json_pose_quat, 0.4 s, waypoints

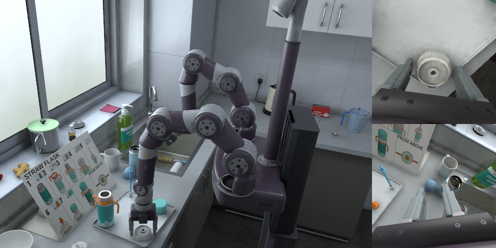R 464 -202 230, 78 -3 -62, 29 -87 41, 34. L 396 165 29, 0 0 -100, -96 -28 0, 80. Base. Camera 104 1162 995, 13 -90 -42, -98 -18 6
{"right": {"position": [0.464, -0.202, 0.230], "rotation": [0.124, 0.871, 0.228, 0.417], "gripper": 0.034}, "left": {"position": [0.396, 0.165, 0.029], "rotation": [0.001, 0.799, -0.601, -0.001], "gripper": 0.080}, "base": [0.000, 0.000, 0.000]}

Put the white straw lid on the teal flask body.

{"right": {"rotation": [0.124, 0.871, 0.227, 0.419], "gripper": 0.074}, "left": {"rotation": [0.003, 0.798, -0.602, -0.003], "gripper": 0.040}}
